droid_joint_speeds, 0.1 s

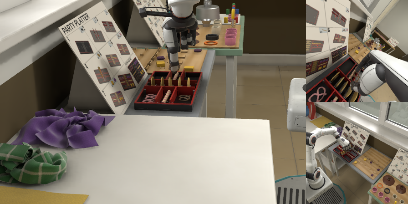R joints -30 12 109 -68 88 92, 547 106 818, 2 -7 -100, 33 -94 7, 24, tips 21 36 176, 21 99 178, 9 63 94, -14 59 84, -30 58 76. Torso joints 316. Base. Camera 168 1582 1266, 27 -89 -35, -96 -28 -4

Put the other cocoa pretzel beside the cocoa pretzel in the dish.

[-0.50, 0.17, -0.19, -0.06, 0.48, 0.17, 0.94, 0.000, 0.000, 0.000, 0.000, 0.000, 0.000, 0.000, 0.000, 0.000, 0.000, 0.000, 0.000, 0.000, 0.000, 0.000, 0.000, 0.000, 0.000, 0.00]
